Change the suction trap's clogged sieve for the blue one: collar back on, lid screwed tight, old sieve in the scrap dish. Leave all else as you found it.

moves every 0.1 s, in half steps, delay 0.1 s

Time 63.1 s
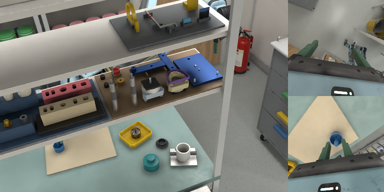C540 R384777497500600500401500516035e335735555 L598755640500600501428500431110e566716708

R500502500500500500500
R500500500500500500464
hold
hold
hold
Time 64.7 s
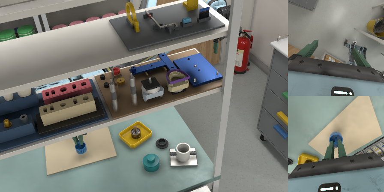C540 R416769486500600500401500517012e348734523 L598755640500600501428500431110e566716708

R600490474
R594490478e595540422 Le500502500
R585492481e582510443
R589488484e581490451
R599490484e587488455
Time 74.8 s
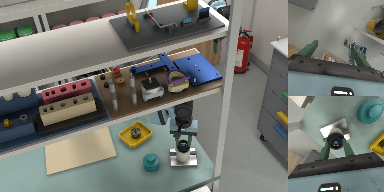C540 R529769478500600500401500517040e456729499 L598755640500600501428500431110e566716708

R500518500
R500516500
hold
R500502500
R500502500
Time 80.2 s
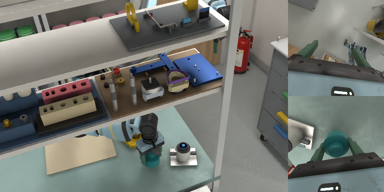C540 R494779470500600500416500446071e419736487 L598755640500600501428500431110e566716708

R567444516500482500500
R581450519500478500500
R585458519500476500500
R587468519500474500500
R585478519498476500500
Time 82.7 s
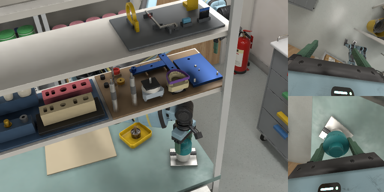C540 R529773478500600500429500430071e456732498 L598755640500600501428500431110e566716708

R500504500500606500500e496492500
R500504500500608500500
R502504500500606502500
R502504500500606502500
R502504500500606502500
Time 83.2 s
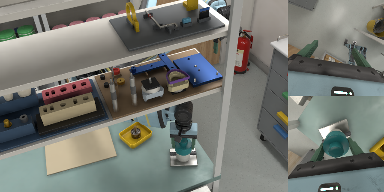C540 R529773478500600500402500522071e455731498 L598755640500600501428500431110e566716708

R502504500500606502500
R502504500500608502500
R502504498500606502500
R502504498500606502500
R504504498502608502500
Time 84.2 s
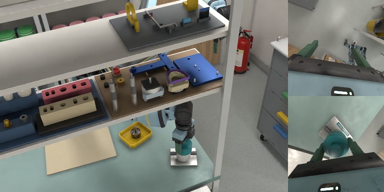C540 R529773478500600500562500579071e455730498 L598755640500600500428500431110e566716708

R502504496500608500500
R502504494500604500500
R500504494500586502500
R500504494500564502516
R500504494500536502500
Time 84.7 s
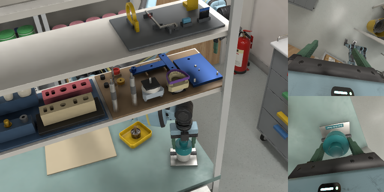C540 R529773478500600500600500496071e455729498 L598755640500600500428500431110e566716708

R500504494500514502500
R500502500500502500500
R500498502500492500500
R500498500500456500500
R500500500500418500500
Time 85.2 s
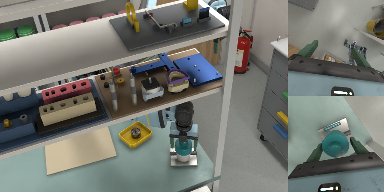C540 R529774478500600500598500482087e455729498 L598755640500600501428500431110e566715708

R500500500500402500500
R500500500500400498500
R500500500502400498500
R498500500500398500500
R500500500500398500500
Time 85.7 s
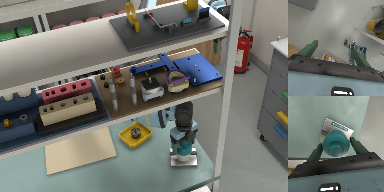C540 R529774478500600500577500564087e455730498 L598755640500600501428500431110e566715708

R500500500500400500500e498494502
R500500500500400498500
R500498500500398498500
R500498500502398500500
R500500500500400500500
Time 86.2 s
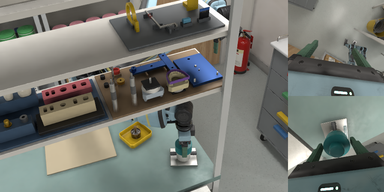C540 R529773478500600500490500599087e455730498 L598755640500600501428500431110e566716708

R500500500500400500500
R500500500500398500500
R500500500502398500500
R500500500502400500500
R500500500500400498500
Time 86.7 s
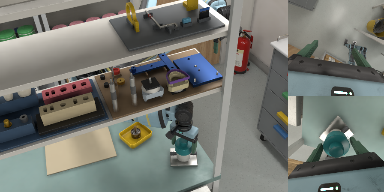C540 R529773478500600500412500548087e455731498 L598755640500600501428500431110e566716708

R500500500500402498500
R500498500500418500500
R500500500500440500500
R500500500500468500500
R500500500500490500500
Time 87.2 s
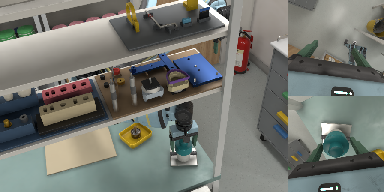C540 R529773478500600500405500469087e455732498 L598755640500600501428500431110e566716708

R500500500500498500500
R500500500500500500460
R500500500500500500460
R500500500500500500460
R500500500500500500460
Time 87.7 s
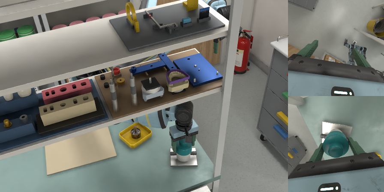C540 R529773478500600500407500464072e455732498 L598755640500600501428500431110e566716708

R500500500500508500490
R500500500500546500490
R498502500500586500490
R500502500500602502500
R500502500500604502500e500492502 Le500500500
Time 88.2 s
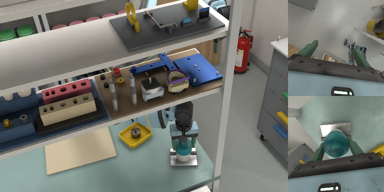C540 R529773478500600500400500498071e455732498 L598755640500600501428500431110e566716708

R500504500500606502500
R500504498500606502500
R500504498500604502500
R502504498500604502500
R502504498500606502500
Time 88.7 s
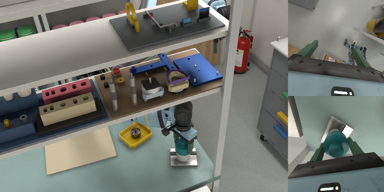C540 R529773478501600500444501583071e454731498 L598755640500600501428500431110e566716708

R502504498500606502500
R502504498502606502500
R502504496500606500500
R502504496500606500500
R502504496500606500500e504490502
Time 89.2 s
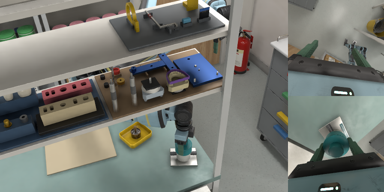C540 R528773478500600500541500591071e454730498 L598755640500600500428500431110e566716708

R502504496500606502500
R502504494500606502500
R502504494500606502500
R502504494500606502500
R502504494500606502500
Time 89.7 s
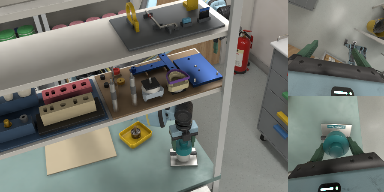C540 R529774478500600500599500514071e455728498 L598755640500600500428500431110e566716708

R500504496500602502500
R500504496500584502500
R500504496500562502500
R500504496500536502500
hold
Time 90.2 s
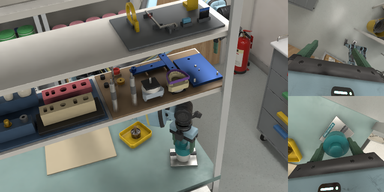C540 R529774478501600500576499435071e454728498 L598755640500600501428500431110e566716708

hold
R500504496500500502516
hold
hold
hold
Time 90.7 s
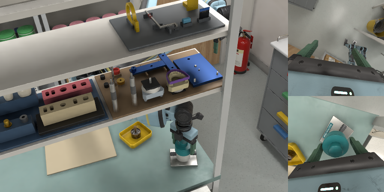C540 R529774477500600500572499431087e455728498 L598755640500600501428500431110e566716708

R498498502500492500500
R500498502500456500500
R500500500502418500500
R500500500502402500500
R500500500500398498500
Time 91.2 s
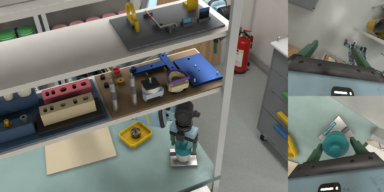C540 R529774478500600500591500458087e455728498 L598755640500600501428500431110e566716708

R500500500500398498500
R500500500500398500500
R500500500500398500500
R500500500500400498500
R500500500500400498500e498498498
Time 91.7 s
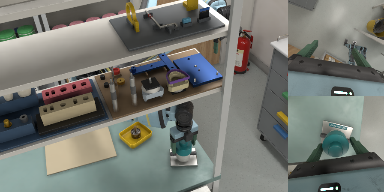C540 R529774478500600500586500551087e455730498 L598755640500600501428500431110e566716708

R500498500500398500500
R500498500500398500500
R500504500500400500500
R500500498500400498500
R500498500502398498500
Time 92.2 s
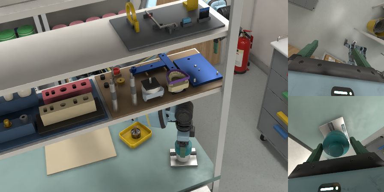C540 R529774478500600500506500600087e455730498 L598755640500600501428500431110e566716708

R500498500502398500500
R500500500500400500500
R500500500500400500500
R500500500500402500500
R500500500500418498500
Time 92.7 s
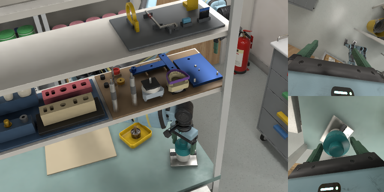C540 R529774478500600500421500562087e455731498 L598755640500600501428500431110e566715708

R500500500500438498500
R500500500500466500500
hold
hold
R500500500500500500460
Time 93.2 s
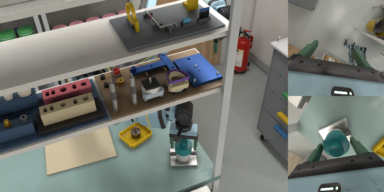C540 R529774478500600500402500518087e455732498 L598755640500600501428500431110e566715708

R500500500500500500460
R500500500500500500460
R502500500500500500490
R502500500500508500490
R502500500500546500490
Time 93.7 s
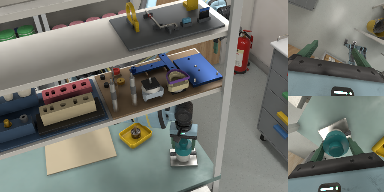C540 R529774478500600500402500518071e455732498 L598755640500600501428500431110e566715708

R502502500500588500500
R502502500500606500500e500492502 Le498500500
R502502500500608502500
R502504500500608502500
R502504500500610502500
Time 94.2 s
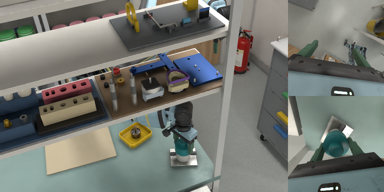C540 R529774478500600500441500581071e455731498 L598755640500600501428500431110e566715708

R502504500500610502500
R502506498500608502500
R502506498500608502500
R502506498500610502500
R502506498500610502500
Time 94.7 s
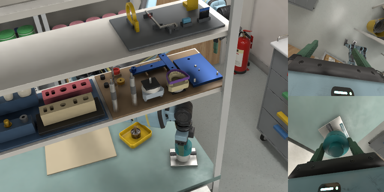C540 R529774478501600500539500592071e454730498 L598755640500600500428500431110e566715708

R502508498500608502500
R502508498500608502500e504496502
R502508498500610502500e502490504
R502510498502610502500
R502510498502610502500
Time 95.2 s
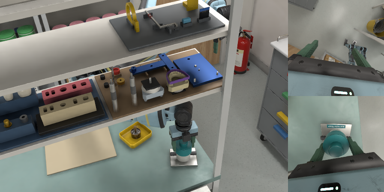C540 R529774478501600499599499514071e454729498 L598755640500600501428500431110e566715708

R502510498500610502500
R502510498500606502500
R502510498502588502500
R500510498502570502500
R500510498502556502500
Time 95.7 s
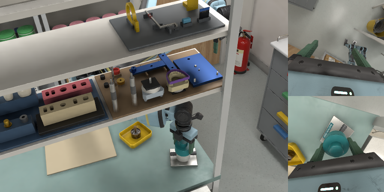C540 R529774478501600499568499427071e454728498 L598755640500600500428500431110e566716708

R502510498502550502500
R502510498502544502500
R502510498502538502500
R500510498502526502500
hold
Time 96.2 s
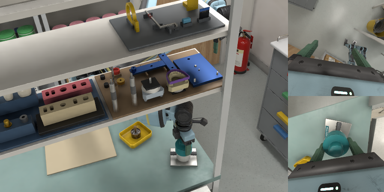C540 R529774478501600499532499405071e455727498 L598755640500600500428500431110e566716708

R498510498
hold
R498510498502508500524
hold
hold
hold
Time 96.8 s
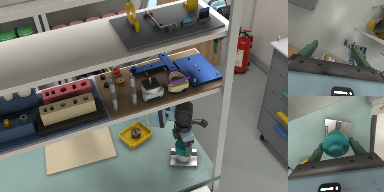C540 R529775478500600500528500404088e454728498 L598755640500600501428500431110e566716708

R500494500
R500472500
R500448500
R500432502
R496428508500494500504
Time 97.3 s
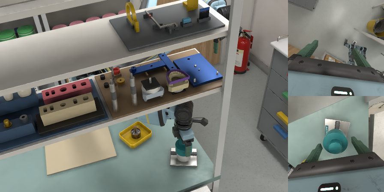C540 R529770477500600500526500403095e455725499 L598755640500600501428500431110e566716708

R475444522500474500500
R454466537500454500504
R439484546500442500500
R435496552500436500505
R434500554500434500500
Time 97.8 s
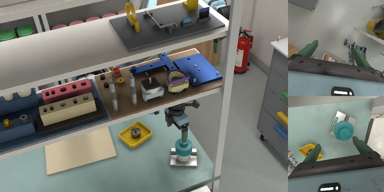C540 R520757485500600500554500416103e445719497 L598755640500600501428500431110e566716708

R436500554502436500500e433498482
R445500545502446502500
R458500533500458502500
R477502519502476500500
hold
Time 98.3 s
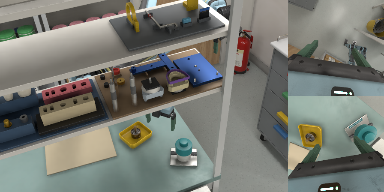C540 R504757498500600499589500455108e429719492 L598755640500600500428500431110e566716708

hold
R502500500
hold
hold
hold
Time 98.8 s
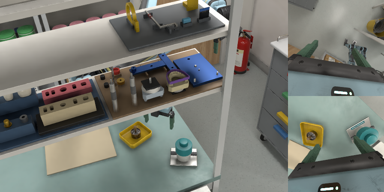C540 R504757498500600500591500458108e428719492 L598755640500600501428500431110e566715708

hold
hold
hold
hold
hold
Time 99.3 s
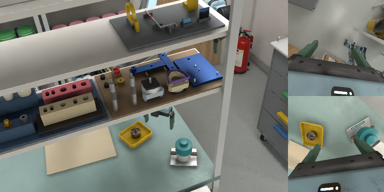C540 R504757498500600500591500458108e428719492 L598755640500600501428500431110e566715708

hold
hold
hold
hold
hold
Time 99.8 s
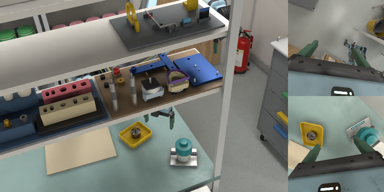C540 R504757498500600500591500458108e428719492 L598755640500600501428500431110e566715708

done
